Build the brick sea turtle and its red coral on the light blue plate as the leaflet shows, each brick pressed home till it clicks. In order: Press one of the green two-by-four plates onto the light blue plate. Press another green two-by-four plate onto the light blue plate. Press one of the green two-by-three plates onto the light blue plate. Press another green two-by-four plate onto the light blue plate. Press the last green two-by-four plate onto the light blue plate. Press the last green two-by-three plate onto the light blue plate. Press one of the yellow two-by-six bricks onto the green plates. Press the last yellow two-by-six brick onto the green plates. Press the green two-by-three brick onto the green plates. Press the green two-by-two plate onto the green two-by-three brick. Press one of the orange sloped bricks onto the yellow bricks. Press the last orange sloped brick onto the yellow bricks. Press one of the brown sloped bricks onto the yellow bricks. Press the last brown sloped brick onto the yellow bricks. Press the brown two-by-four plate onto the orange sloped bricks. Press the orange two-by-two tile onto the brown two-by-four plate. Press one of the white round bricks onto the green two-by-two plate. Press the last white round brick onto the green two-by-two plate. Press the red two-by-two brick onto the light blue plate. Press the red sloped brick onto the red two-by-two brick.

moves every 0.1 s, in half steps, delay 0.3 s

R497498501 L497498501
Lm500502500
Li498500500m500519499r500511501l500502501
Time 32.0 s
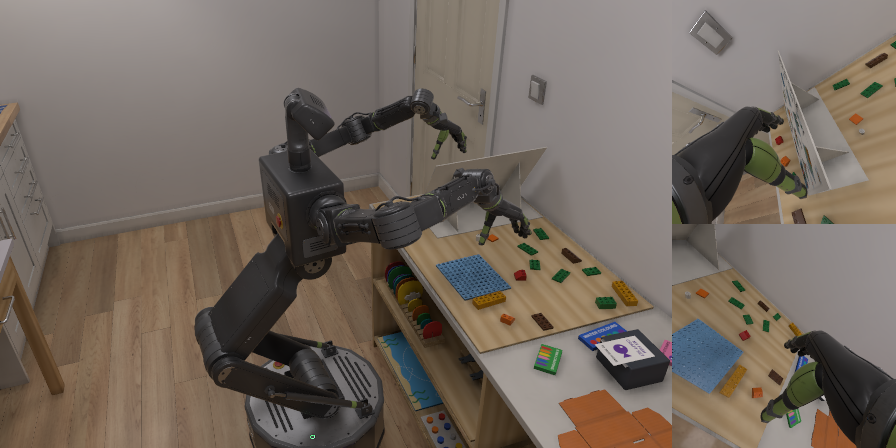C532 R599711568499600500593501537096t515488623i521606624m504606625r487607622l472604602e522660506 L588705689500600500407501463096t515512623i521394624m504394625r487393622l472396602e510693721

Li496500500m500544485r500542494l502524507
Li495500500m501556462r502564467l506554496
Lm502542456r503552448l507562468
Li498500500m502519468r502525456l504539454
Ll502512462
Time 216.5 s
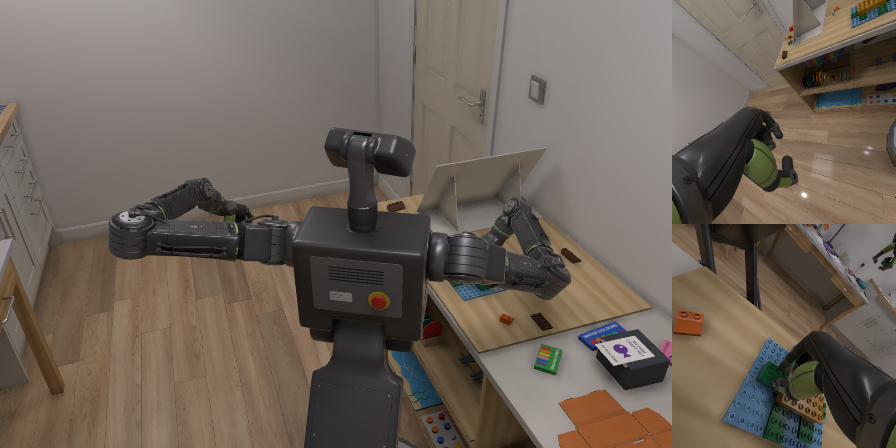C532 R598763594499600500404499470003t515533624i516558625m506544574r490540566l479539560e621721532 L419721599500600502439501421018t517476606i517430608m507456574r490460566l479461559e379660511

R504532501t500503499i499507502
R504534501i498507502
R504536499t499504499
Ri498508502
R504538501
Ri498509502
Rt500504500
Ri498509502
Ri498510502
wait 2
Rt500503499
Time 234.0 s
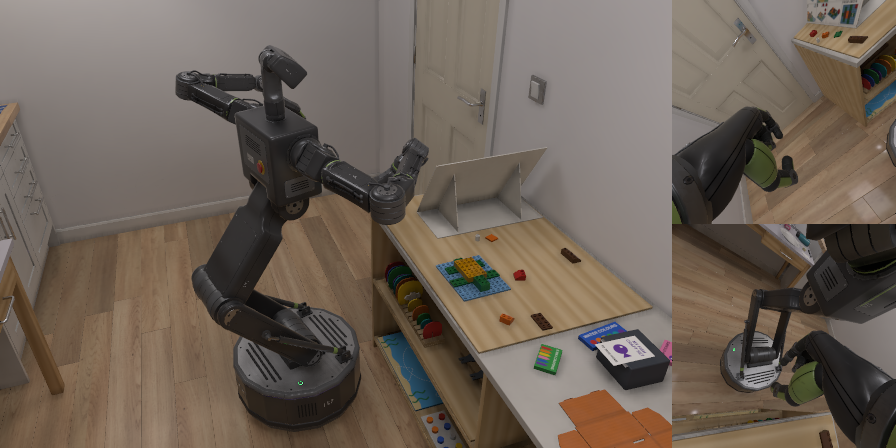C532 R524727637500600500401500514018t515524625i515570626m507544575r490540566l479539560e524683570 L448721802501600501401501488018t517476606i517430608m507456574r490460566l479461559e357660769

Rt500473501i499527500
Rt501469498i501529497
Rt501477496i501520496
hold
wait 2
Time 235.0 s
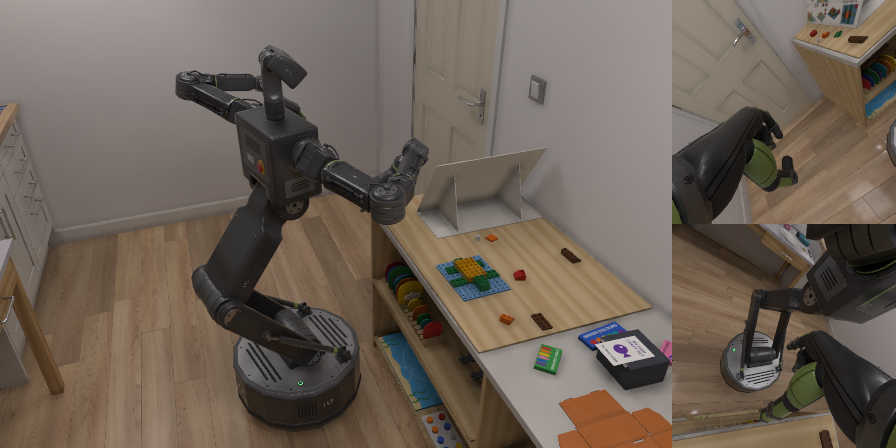C532 R525727638500600500401500515072t516488623i515606624m507544575r490540566l479539560e525685571 L448721802501600501401501488018t517476606i517430608m507456574r490460566l479461559e357660769

R569500606505564498500t500513484i500485483
R567500606506570496500t500511486i501488485
R565498605506574494500t500509490i501490490
R565498605507578492500t499505498i500496500m500500499r500500499l500500499e529512544
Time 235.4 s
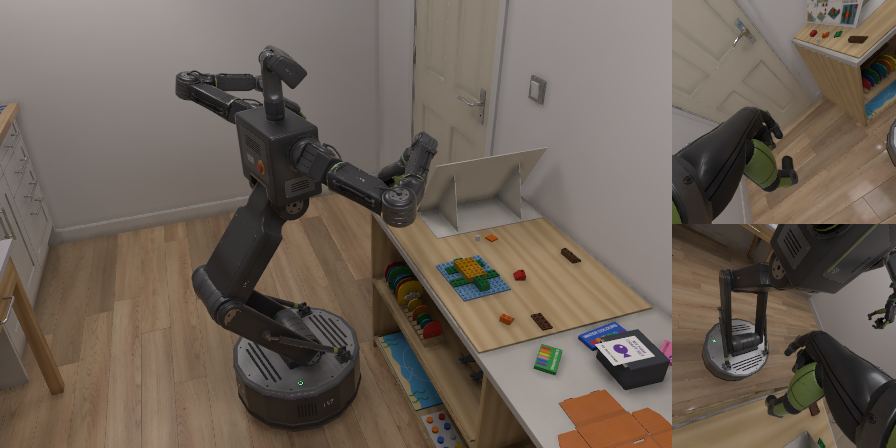C532 R537725657501600502412500547042t516508619i515586621m507544575r490540566l479539560e536694582 L448721802501600501401501488018t517476606i517430608m507456574r490460566l479461559e357660769

R563500604505578491500t500501499i500498499r500501500l500499500e529506544
R562502602505576491500t501505499i501495498l500500499e531512557
R562506602505576491500t501501499i501499498r500500501l500500501e532514566
R560516601503578491500
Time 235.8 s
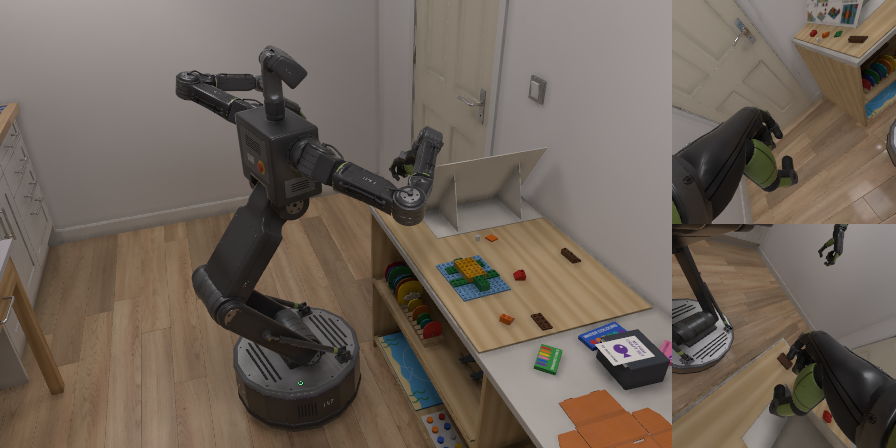C532 R551725680507600503450501586026t516519607i516575609m507544574r490540566l479539559e543697592 L448721802501600501401501489018t517476606i517430608m507456574r490460566l479461559e357660769

R559528599501578490500i500502501
R559542599501576492500
R555564591499574491500
R549582578497570490500
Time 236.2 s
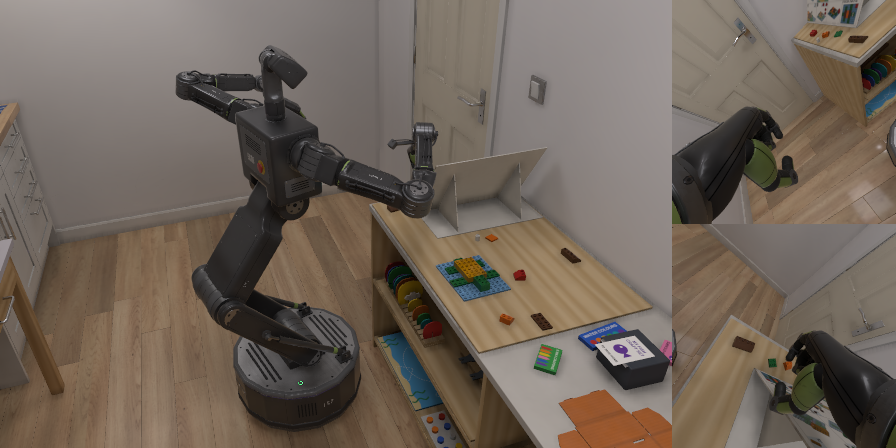C532 R564727702513599499504501600023t517520606i517573607m507544574r490540566l479539560e550701609 L448721802501600501401501488018t517476606i517430608m507456574r490460566l479461559e357660769

R538600562497564490500
R529610546498556493500
R518610527498538495500
R510602514499522496500e478542533
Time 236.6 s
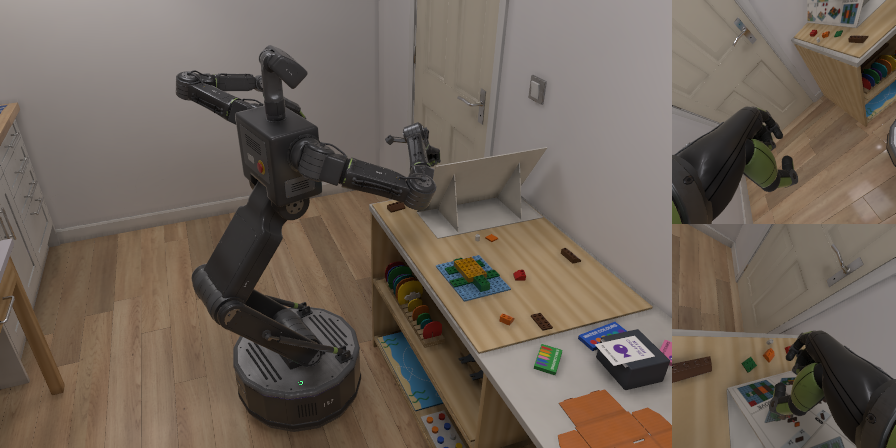C532 R575742720514598490554501584024t517520606i517574608m507544574r490540566l479539560e551709632 L448721802501600501401501488018t517476606i517430608m507456574r490460566l479461559e357660769

R505580504499510496500
R503554499
R501526496
R499508497
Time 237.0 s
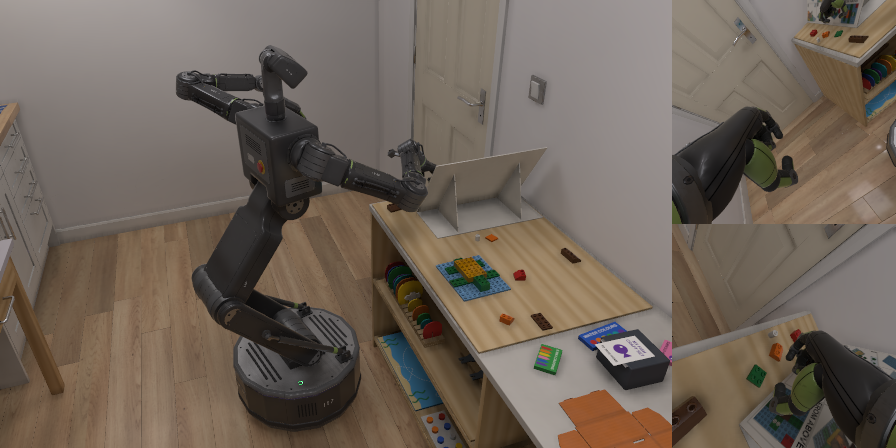C532 R579764726513598485573500568024t517520606i517574608m507544574r490540566l479539560e547718640 L448721802501600501401501488018t517476606i517430608m507456574r490460566l479461559e357660769

hold
hold
hold
hold
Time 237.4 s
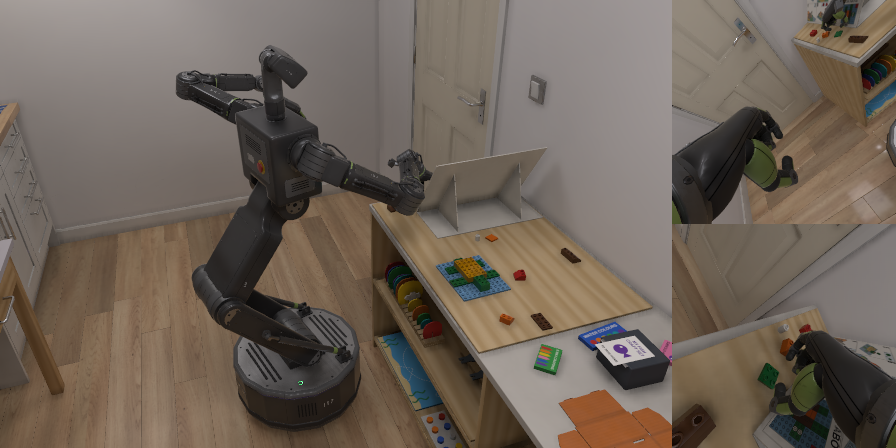C532 R579769726514598484574500568024t517520606i517574608m507544574r490540566l479539560e546720640 L448721802501600501401501488018t517476606i517430608m507456574r490460566l479461559e357660769

hold
R499496496
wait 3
R494518498
R488534498502502501500
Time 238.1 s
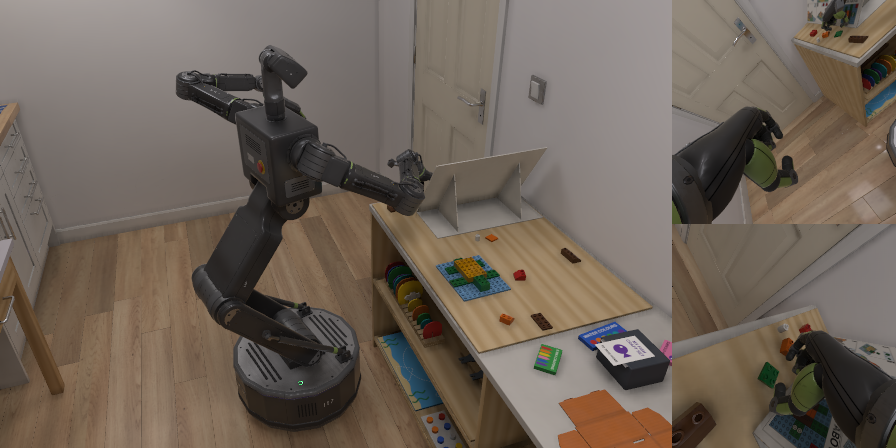C532 R579769726514598484574500568024t517520606i517574608m507544574r490540566l479539560e546720640 L448721802501600501401501488018t517476606i517430608m507456574r490460566l479461559e357660769

R488536498
R494526498
R498514499500500500500
R499504497
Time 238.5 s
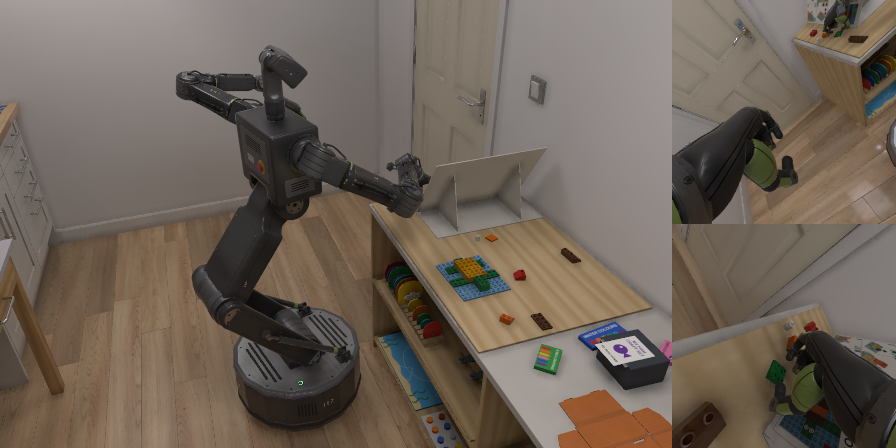C532 R578775726514598485574500567024t517520606i517574608m507544574r490540566l479539560e545723640 L448721802501600501401501488018t517476606i517430608m507456574r490460566l479461559e357660769

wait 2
Rt500504500i500495500
hold
Rt500505500i500495500
Ri500495500
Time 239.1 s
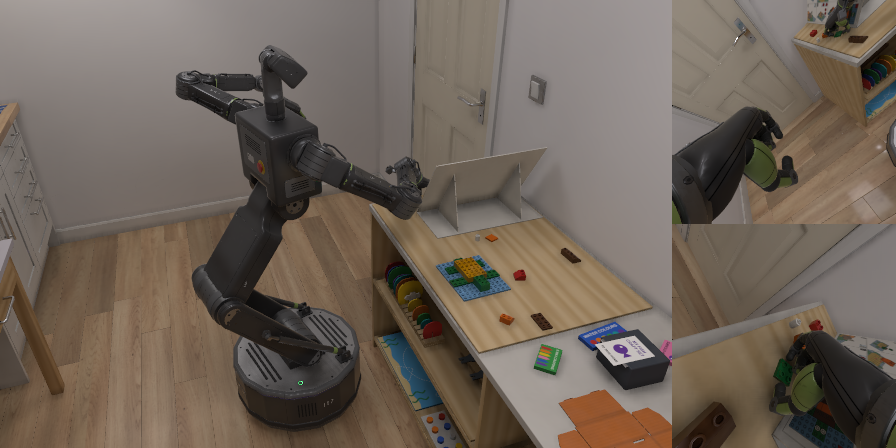C532 R577776726514598485574500567024t517520606i517574608m507544574r490540566l479539560e544724640 L448721802501600501401501488018t517476606i517430608m507456574r490460566l479461559e357660769

Ri500495500
Rt500498500i500500501
Rt500500499i500499499r500500499l500500499
Rt501504498i501497498m500500497r500500497l501500497
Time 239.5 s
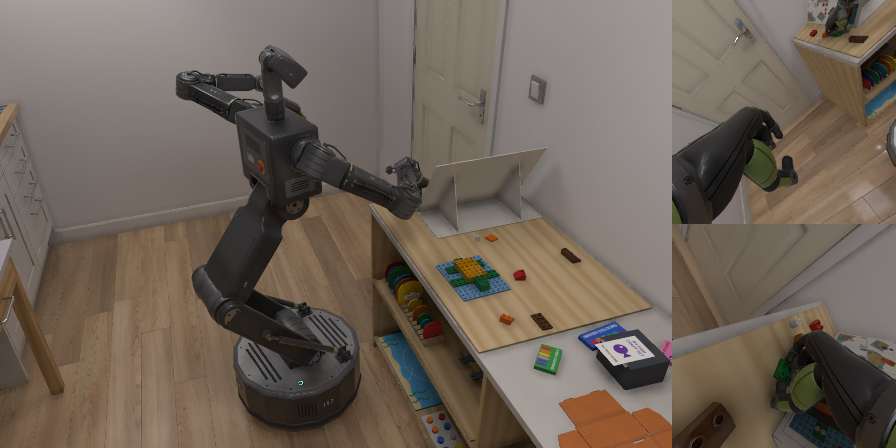C532 R577776726514598485574500567016t517524607i517567608m507544574r490540566l479539560e544724640 L448721802501600501401501488018t517476606i517430608m507456574r490460566l479461559e357660769

R501502498t501506498i501496498
Rm500500497r500500497
Rt500505499i500494499m500500497r500500497l501500497
Ri501493499m500500497r500500497
Rm500500497r500500497
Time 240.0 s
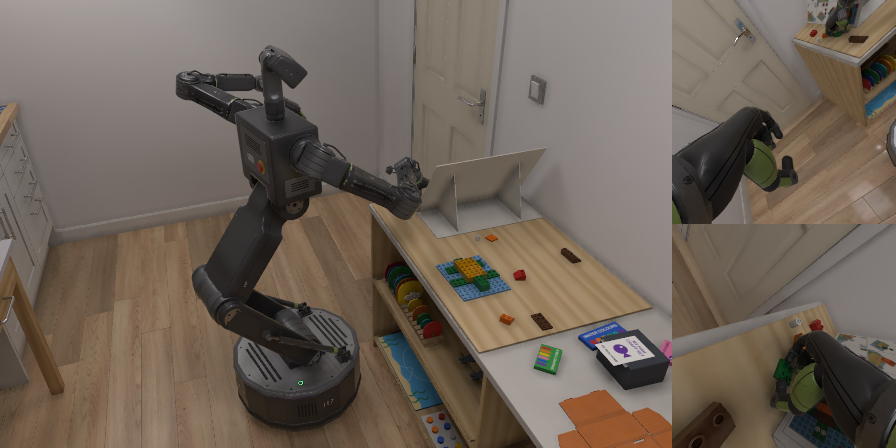C532 R577776726514598485574500567016t517525606i518568607m507544571r490540564l479539557e544724640 L448721802501600501401501488018t517476606i517430608m507456574r490460566l479461559e357660769

R501494498i501493498m500500497r500500497l500500498
R501466498
R503428499m500500497r500501497l500500498
R502394501t500504498i501495498m500500497l500501498
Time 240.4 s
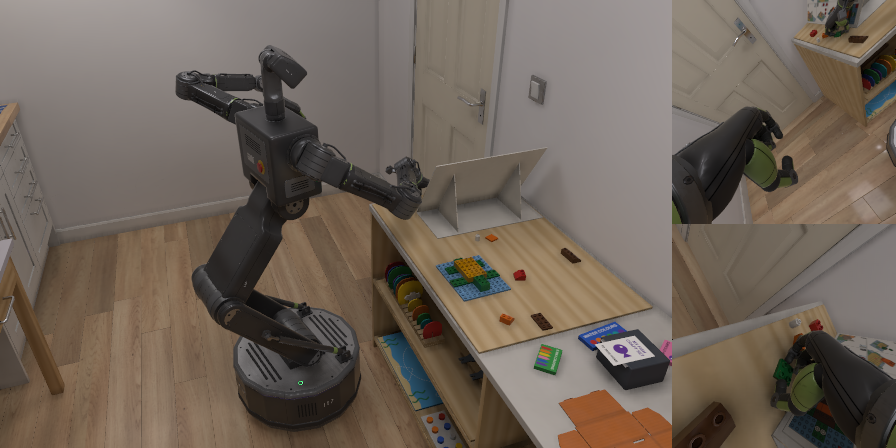C532 R577776726514598485574500567016t517525607i517567608m507544567r490540560l479539555e544723640 L448721802501600501401501488018t517476606i517430608m507456574r490460566l479461559e357660769

R500376500t500502499i501497499
R500368500m500501500r499502500l500501500e526442509
R501368498i500496498m500500501l500501500e527434514
R502370494t500503498
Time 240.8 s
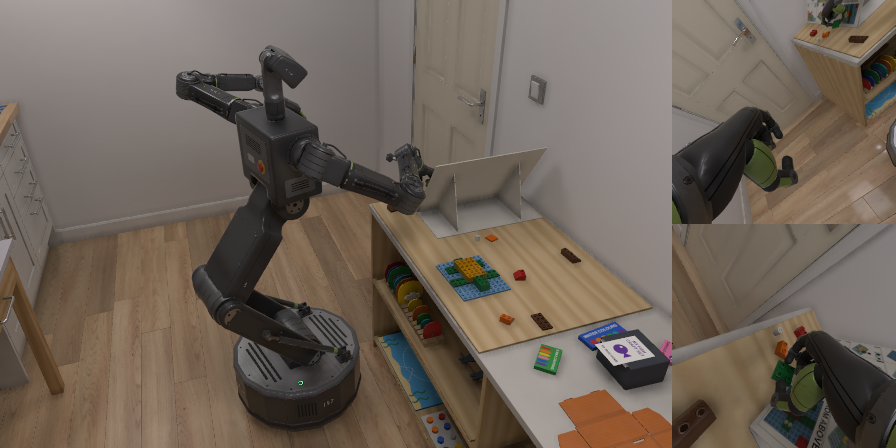C532 R577757726514598485574500567016t517525607i517567608m507544564r491541557l479540552e548717640 L448721802501600501401501488018t517476606i517430608m507456574r490460566l479461559e357660769

R501372490499502502500t500501499i500497499
R505374474m500500501r500500501l500500501
R508382458500502500500
R512394434500506500500m500500502
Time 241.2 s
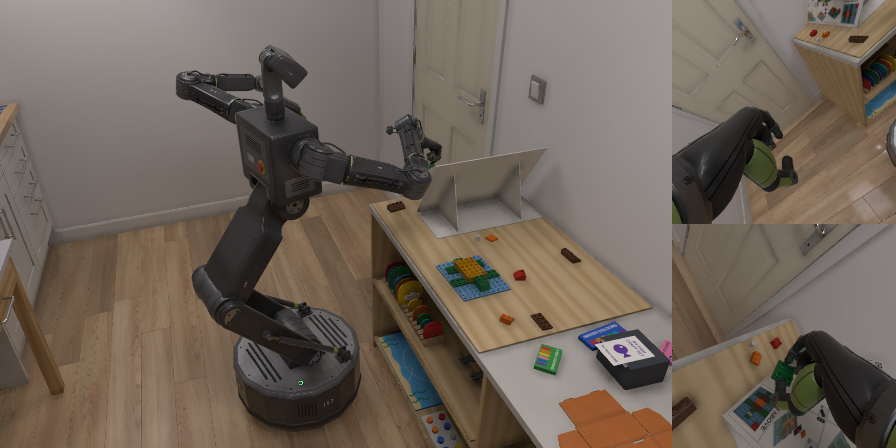C532 R578729725514598485575500567016t517525607i517567608m507544565r490542558l478541552e553703642 L448721802501600501401501488018t517476606i517430608m507456574r490460566l479461559e357660769

R515406414500508500500
R516426398500508500500
R518442388499508502500t500502499i501496498e501472418
R520458380499510502500t500503499i501495498m500500498r500500499e493480409
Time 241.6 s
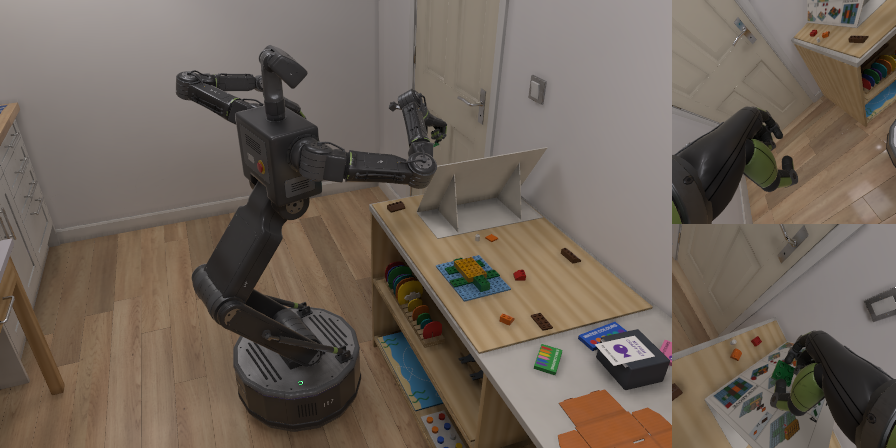C532 R580706713514598484577500564016t517525607i517567608m507544566r490542559l478541553e556693636 L448721802501600501401501488018t517476606i517430608m507456574r490460566l479461559e357660769

R522468376500510500500r500501498l500500499e486488406
R520480374498510499500t499502499i500497499e478492404
R520486374497510501500t499501499r500500499e470494398
R521492372499512502500m500500501r500499501l501500501
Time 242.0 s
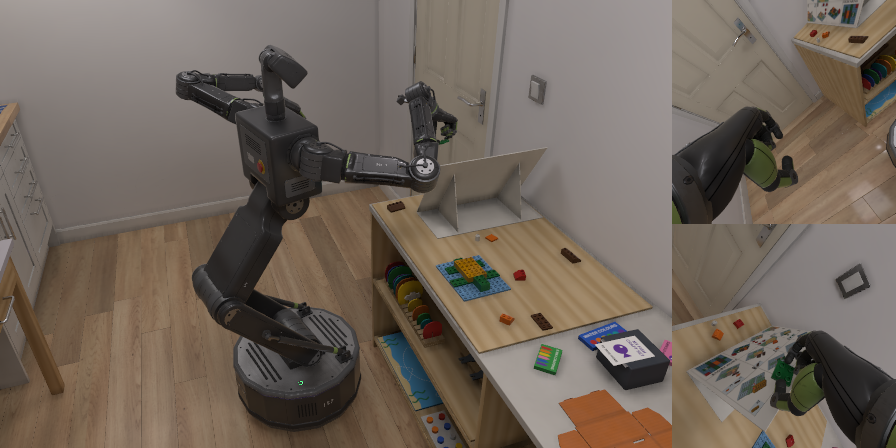C532 R584697688512598484581500559016t517525607i517567608m507544565r490542558l478541553e554689616 L448721802501600501401501488018t517476606i517430608m507456574r490460566l479461559e357660769

R521498372500512500500r500499502
R520500374498512499500m500500502
R520500374498512499500
R522508374500512500500
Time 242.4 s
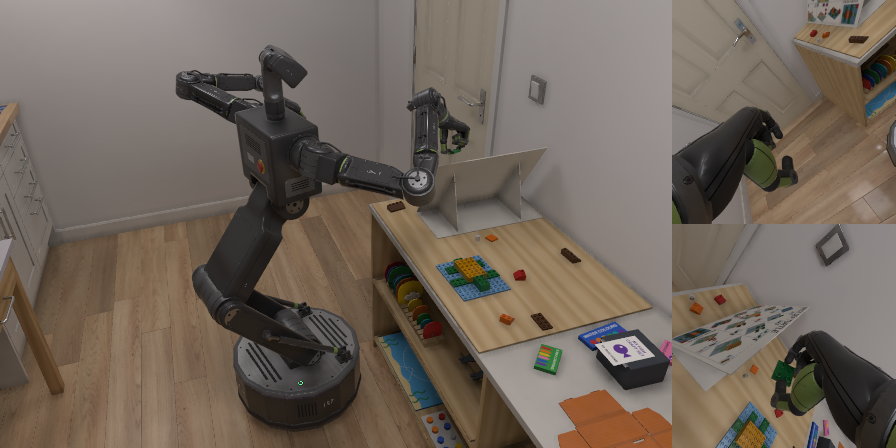C532 R588695661511598482585500552016t517525607i517567608m507544565r490542558l478541553e546688594 L448721802501600501401501488018t517476606i517430608m507456574r490460566l479461559e357660769

R522516376500512500500
R521526378500512500500t500502499
R520538382498512499500i501496498m500500499
R517554390498510499500i501497499e417454446
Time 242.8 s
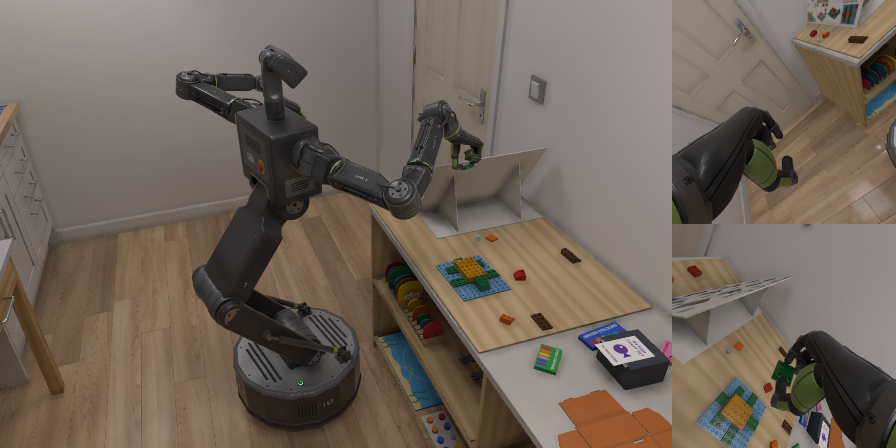C532 R592697634509598481590500544016t517525607i517567608m507544567r490542559l479541553e531684575 L448721802501600501401501488018t517476606i517430608m507456574r490460566l479461559e357660769

R517568396500510500500i501496498
R514582410500510500500t500503498m500500499r500500499l500500499
R514594422498510499500t500504498i500495498m500501498r500501498
R511606436498508499500i501494498l500501498
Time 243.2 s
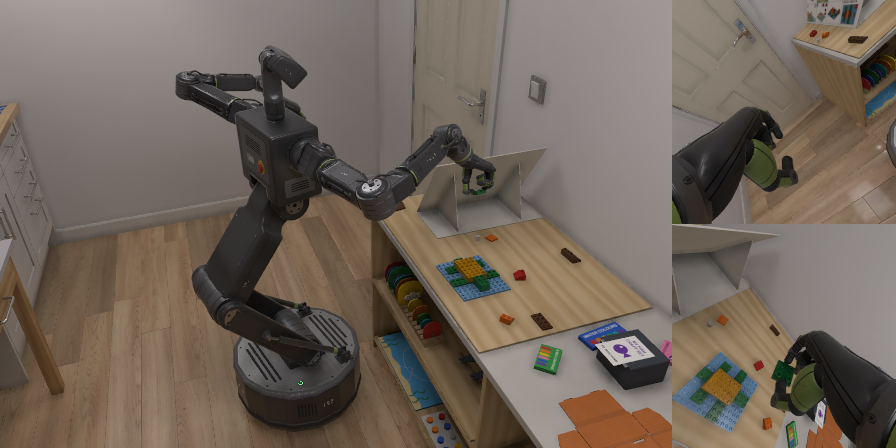C532 R596708610507598480593501537016t517525607i518567608m507544566r490542559l479541553e513675563 L448721802501600501401501489018t517476606i517430608m507456574r490460566l479461559e357661769

R509612448500508500500t500505498m500501498r500501498
R507618462500508500500
R505620474500506500500
R503616484
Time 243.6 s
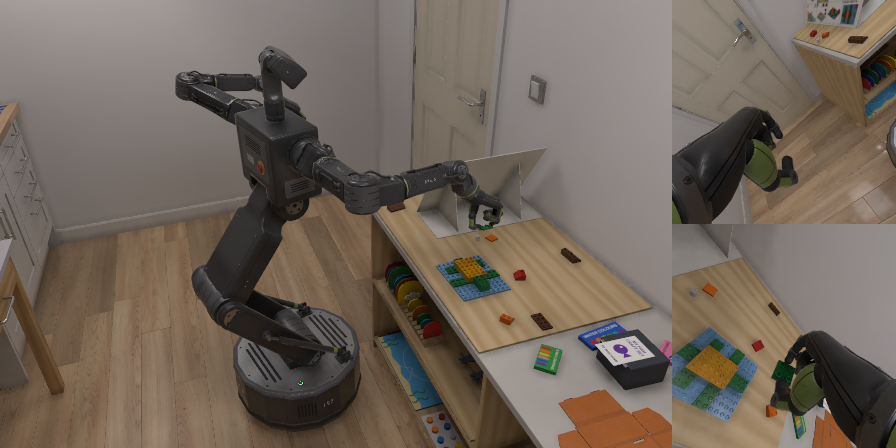C532 R598731595506598479595501530016t517525607i518567608m507545564r490543557l478542552e507670561 L448721802501600501401501488018t517476606i517430608m507456574r490460566l479461559e357661769

R501606490
R501582496
R500554500
R499528502t500504498
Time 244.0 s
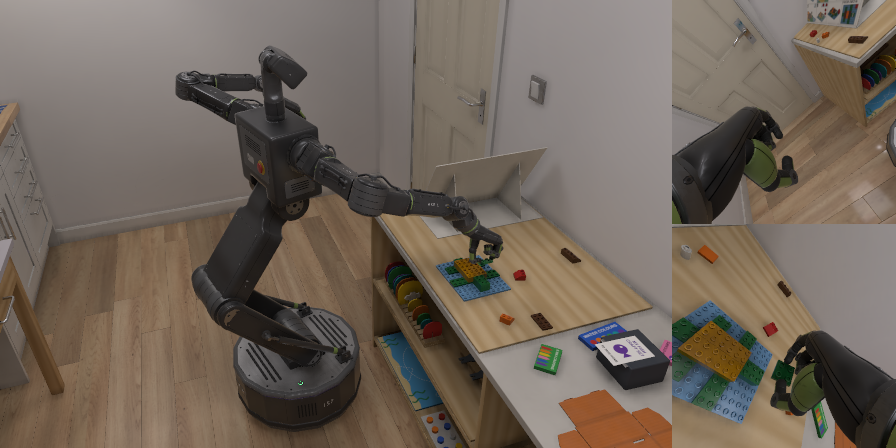C532 R599756590505598480596501528016t517525607i518567608m507545563r490543556l478542551e513675563 L448721802501600501401501488018t517476606i517430608m507456574r490460566l479461559e357661769

Rt500502499i500496499
Rt500501499i500497499m500499501r500500501l501499501
Rm500499502r500499502l501499502
Rm500499503
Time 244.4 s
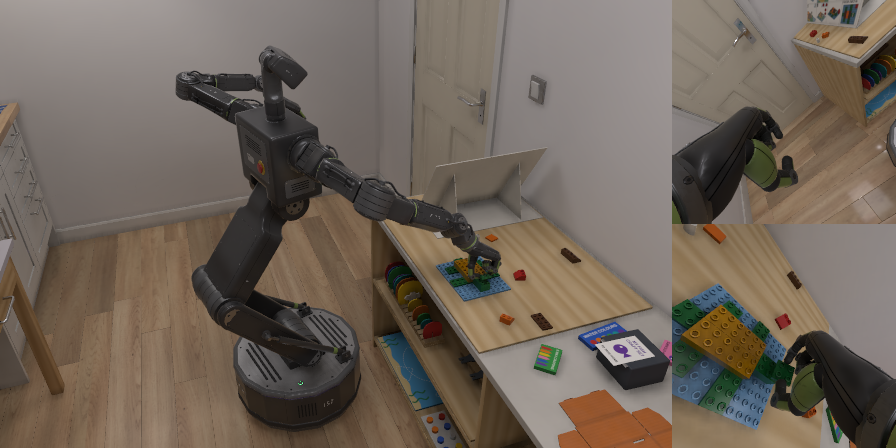C532 R599763590505598479596501527016t517525607i518567608m507545563r490543556l478542551e515677564 L448721802501600501401501488018t517476606i517430608m507456574r490460566l479461559e357661769

Rr500499502
R503498503
R502498505
hold
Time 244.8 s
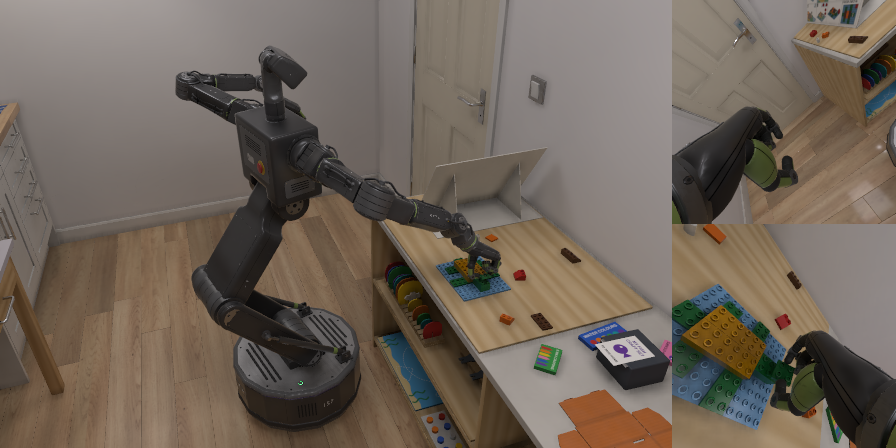C532 R599763590505598479596501527016t517525607i517567608m507544566r490542558l479541553e515677564 L448721802501600501401501488018t517476606i517430608m507456574r490460566l479461559e357661769

hold
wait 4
R499508502513500505500
R499514504527500507500
R499516502528500505500
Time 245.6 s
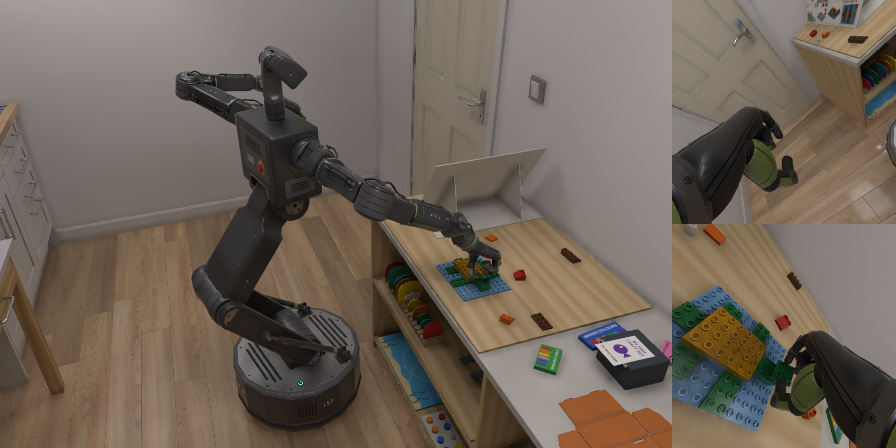C532 R599763591505598479596501527016t517525607i517567608m507544566r490542559l479541553e515677564 L448721802501600501401501488018t517476606i517430608m507456574r490460566l479461559e357661769

R501514503521500505500
R502510501
R500506500504500501500
hold
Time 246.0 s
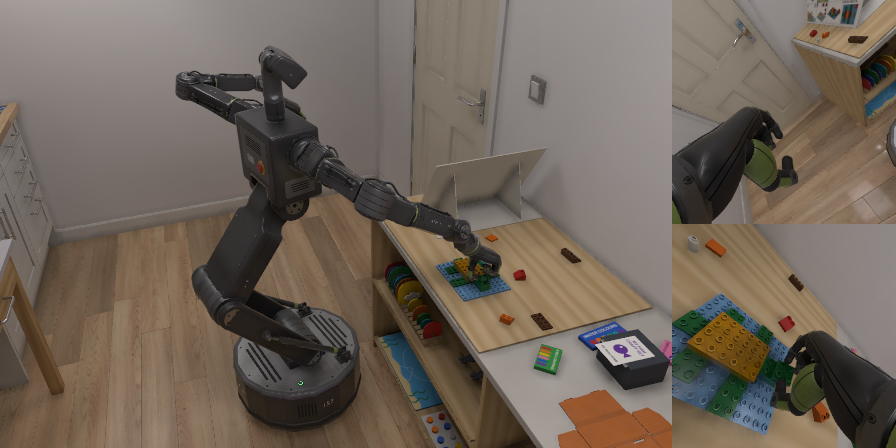C532 R599766592501600496596500528016t517525607i517567608m507544566r490542559l479541553e516678564 L448721802501600501401501488018t517476606i517430608m507456574r490460566l479461559e357661769

R499502502500500500500
Rl500500501
hold
Ri501496498
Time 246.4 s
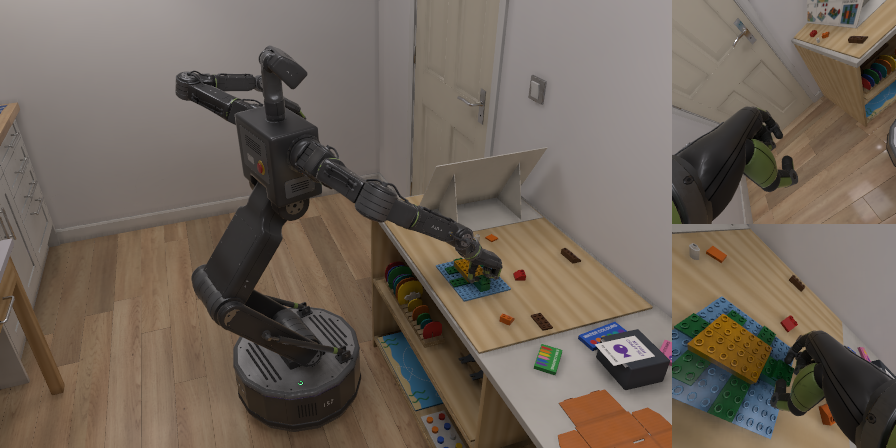C532 R599767592500600499596500528016t517525607i517567608m507544566r490542559l479541553e516678564 L448721802501600501401501488018t517476606i517430608m507456574r490460566l479461559e357661769

Rt500502499i501495498m500500499r500500499l500500499
Rt500503499m500500498r500501498l500500498
Ri501494498l500501498
R499502502t500506498i501492497r499501498
R499506502t500510497i502489495
R499512502t500511496i502488494m500501499
